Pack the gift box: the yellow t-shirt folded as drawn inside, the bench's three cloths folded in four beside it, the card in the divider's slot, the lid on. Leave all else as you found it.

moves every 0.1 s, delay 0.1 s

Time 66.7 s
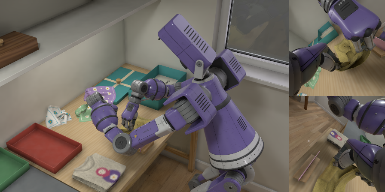C534 R486788610499600500446499416000t514537624i521549625m508549626r487547622e552770669 L460788624500600500447500415000t514458624i521448626m502453624r487453621e482761546

R512494519499500501500 L512493520498500501500
R513494520498500501500 L513494520498500501500
R513495521498500501500 L513495520498500502500
R513496521498500501500 L514496521
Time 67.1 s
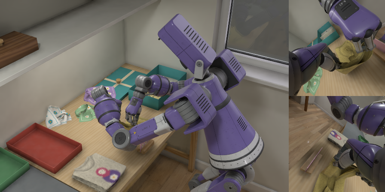C534 R491786618498600497446497416000t514537624i521549625m508549626r487547622e558771675 L465785632499600497447497416000t514458624i521448626m502453624r487453621e481760553

R513497520498500501500 L513497521498500501500
R513499520498500501500 L513498520498500501500
R512501520498499501500 L512501519498500502500
R512503519497500501500 L512504519498500502500
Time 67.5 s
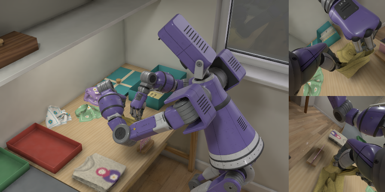C534 R496784626496600494446493416000t514537624i521549625m508549626r487547622e566771681 L470784640497600494447493416000t514458624i521448626m502453624r487453621e481760561

R512506519497500502500 L512506519497500502500
R512509519497500502500 L512509519497500502500
R512512519497500501500 L512511519497500502500
R512513519497500501500 L512513518498500502500
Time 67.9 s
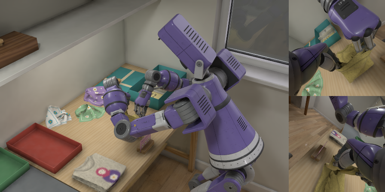C534 R500786633494599491447489416000t514537624i521549625m508549626r487547622e576773685 L475786647494599491447489416000t514458624i521448626m502453624r487453621e483760568

R511514518498500502500 L512514518498500502500
R511514516498500502500 L511514517498500502500
R510514516497500501500 L510514516497500502500
R510515515497500501500 L509514514
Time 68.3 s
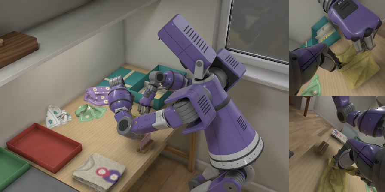C534 R505792641491599486447484417000t514537624i521549625m508550626r487547622e586774688 L480792655491599487447484417000t514458624i521448626m502453624r487453621e485760575

R509516514498500502500 L509515514498500502500
R509518513498500502500 L509517513498500502500
R508518513498500501500 L509518513498500502500
R507518512498500501500 L507518512498500501500
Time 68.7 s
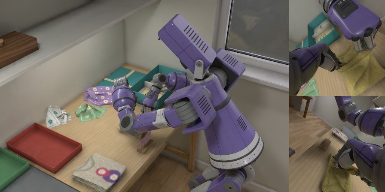C534 R509798646489598483448480417000t514537624i521549625m508550626r487547622e595774688 L483798660489598483448480417000t514458624i521448626m502453624r487453621e488761581

R506516510498500501500 L506516510498500501500
R505513507 L505513507
R503510505499500501500 L503510505499500501500
R501505502 L501505502
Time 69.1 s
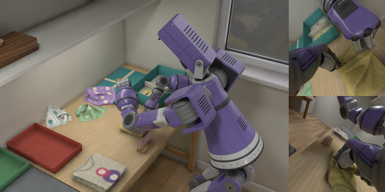C534 R512805651488597480448476418000t514537624i521549625m508550626r487547622e600775688 L486805665488597480448477418000t514458624i521448626m502453624r487453621e492762585

R501502501
L500500500
hold
hold
R500502501 L502502502
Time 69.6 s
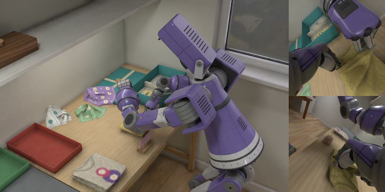C534 R512807652487597479448476418000t514537624i521549625m508550626r487547622e601775687 L487807666487597480448476418000t514458624i521448626m502453624r487453621e492762586

R500503502 L503503504
R500503503 L504503506
R500503503 L503502506
R500503502 L503503506
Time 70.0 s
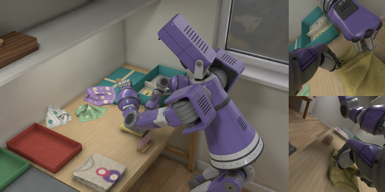C534 R512808653487597480448476418000t514537624i521549625m508550626r487547622e601775687 L488807667487597480448476418000t514458624i521448626m502453624r487453621e493762587

R501503502 L503503505
R501503502 L504503505
R500503503 L504503505
L502502504
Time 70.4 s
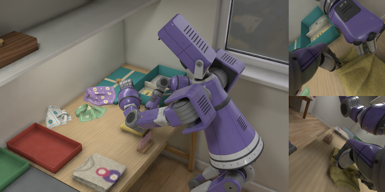C534 R513809654487597480448476418000t514537624i521549625m508550626r487547622e601775687 L489809669487597480448476418000t514458624i521448626m502453624r487453621e494762589

hold
hold
hold
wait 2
R501500502t505532485i498481490r500501500 L501500501t505470485i498522490m503508496
